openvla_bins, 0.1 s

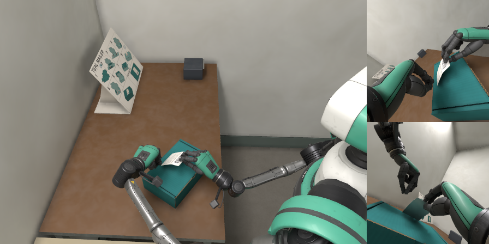R 1 145 1108, -75 -10 65, -32 -81 -50, 0, tips 14 43 124, 23 53 125, 6 53 125, -10 43 56, -22 41 51. L -97 152 1093, 17 40 90, -36 88 -32, 0, tips 14 -39 123, 23 -47 125, 6 -49 125, -10 -41 60, -21 -40 55. Base. Camera 1028, -2 -71 -71

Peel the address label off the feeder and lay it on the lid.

129 131 130 128 128 128 0 128 128 128 128 128 128 128 128 128 128 128 128 128 128 128 131 125 132 128 129 129 0 128 128 128 128 128 128 128 128 128 128 128 128 128 128 128 128 128 128
